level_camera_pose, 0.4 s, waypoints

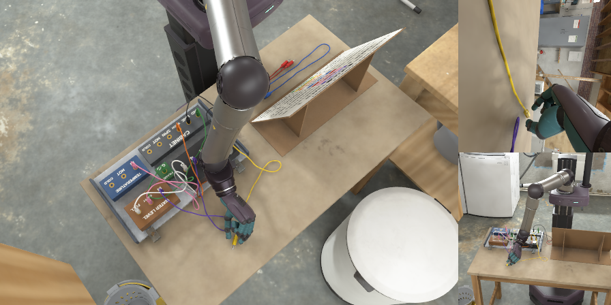R -40 1139 214, -27 63 -73, 92 -6 -39, 11, tips 15 28 124, 15 65 125, 7 44 74, -10 40 66, -21 39 60. Base. Camera 1149, -5 92 38, 100 5 0
R490785304473563427592494461011t500500500i500500500m500500500r500500500l500500500 B500500500

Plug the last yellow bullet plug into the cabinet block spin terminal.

R490785304467563430588494453011l500500499
